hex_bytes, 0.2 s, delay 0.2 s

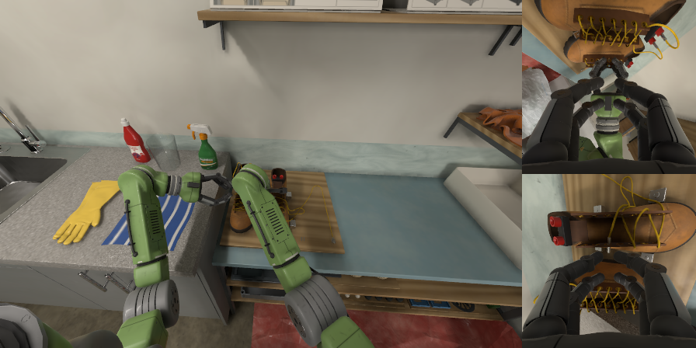R 16 564 505, 16 82 55, -1 56 -83, 14, tips 18 -15 146, 18 15 147, -18 15 147, -18 -15 147. L -113 486 454, 85 45 29, 1 -56 83, 14, tips 18 15 147, 18 -15 147, -18 -15 147, -18 15 147. Base. Camera 728, 0 67 74, 100 -1 0

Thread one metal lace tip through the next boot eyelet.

8077FF888800800800E2E800800800800800800800800800800800800800800800800800800E2E800800800800800800800800800800800800800800800
